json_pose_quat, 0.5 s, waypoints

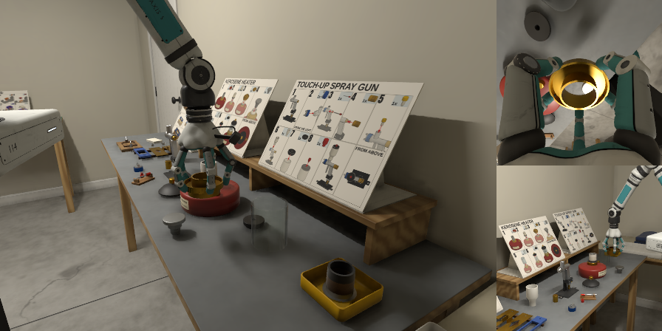R 504 60 145, 0 -1 -100, -99 13 0, 90, tips 0 -54 146, 51 -16 146, 31 43 146, -31 43 146, -51 -16 146. Camera 454 -646 402, 22 93 -30, 97 -23 -1
{"arm": {"position": [0.504, 0.060, 0.145], "rotation": [0.003, 0.661, -0.751, 0.005], "gripper": 0.090, "thumb": [0.000, -0.054, 0.146], "index": [0.051, -0.016, 0.146], "middle": [0.031, 0.043, 0.146], "ring": [-0.031, 0.043, 0.146], "little": [-0.051, -0.016, 0.146]}}

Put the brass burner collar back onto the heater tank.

{"arm": {"position": [0.534, 0.225, 0.196], "rotation": [0.000, 0.773, -0.635, 0.000], "gripper": 0.075, "thumb": [0.000, -0.030, 0.141], "index": [0.019, -0.008, 0.137], "middle": [0.013, 0.017, 0.138], "ring": [-0.012, 0.016, 0.137], "little": [-0.020, -0.007, 0.137]}}
